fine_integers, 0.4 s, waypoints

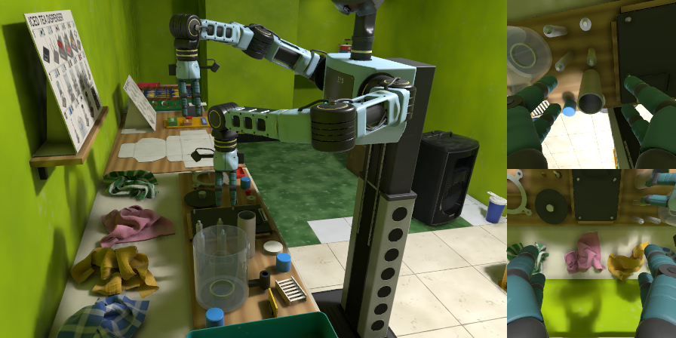R 569 -34 1201, 0 0 -100, 0 100 0, 112, tips 19 -66 131, 19 66 131, -19 66 131, -19 -66 131. L 491 148 997, -1 0 -100, -18 -98 0, 72, tips 19 43 131, 19 -45 131, -19 -45 131, -19 45 131. Base. Camera 640 1082 1484, -21 -89 -40, -97 23 2
56932,-3413,120073,-14,-31398,31,11170,1857,-6585,13116,1857,6569,13122,-1857,6569,13122,-1857,-6569,13122,49131,14840,99661,-31270,2831,109,7240,1857,4332,13137,1857,-4528,13143,-1857,-4528,13143,-1857,4524,13145,0,0,0

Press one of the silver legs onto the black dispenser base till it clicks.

56937,-3418,120071,-15,-31407,19,11170,1857,-6583,13117,1857,6567,13123,-1857,6567,13123,-1857,-6567,13123,49118,14805,94266,-31275,2969,-26,3813,1857,2442,13143,1857,-2751,13147,-1857,-2751,13147,-1857,2747,13149,-9,-18,0
